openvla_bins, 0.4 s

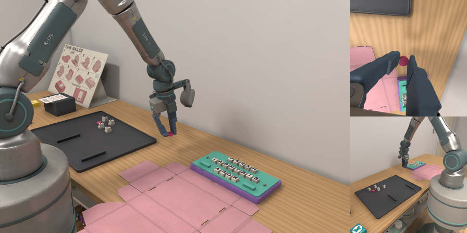R -12 56 1213, 15 88 46, 87 -34 36, 22. Base. Camera 1371, 2 -92 -38

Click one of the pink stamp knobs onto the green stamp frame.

202 150 95 128 136 130 0 128 128 128
